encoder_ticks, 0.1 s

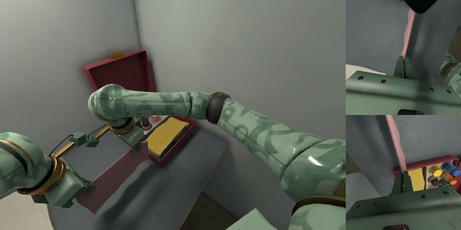R joints 81 14 -74 100 124 -140 17, 454 -35 174, 9 -11 -99, 89 46 3, 4. L joints 102 44 -100 132 105 -85 51, 379 113 175, 13 -19 -97, -89 -45 -3, 4. Torso joints 318. Camera 150 -36 564, 68 -32 -66, -43 -90 0
2974,2203,1201,3181,3455,455,2242,4,3212,2550,913,3553,3245,1081,2629,4,318

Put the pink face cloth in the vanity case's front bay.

3008,2206,1213,3152,3479,450,2217,2,3247,2534,929,3517,3300,1064,2610,3,318
